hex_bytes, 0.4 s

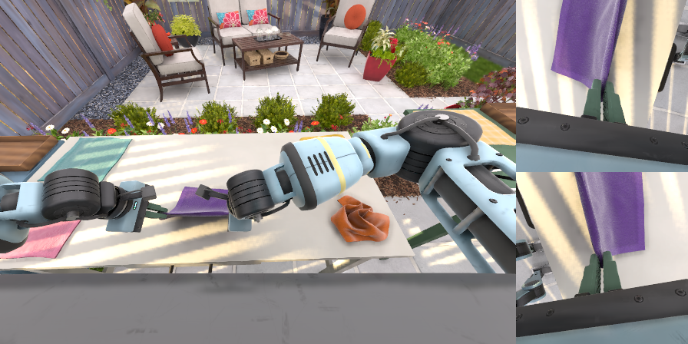R -66 457 218, -25 93 28, 0 -29 96, 6. L -272 458 217, 25 93 27, -2 29 -96, 6. Base. Head 0 52. Camera 1362, 0 78 62, 100 0 0

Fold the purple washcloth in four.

80A5A87CA9237F7846F39815A547CB6D57F27B1F45800800800800800
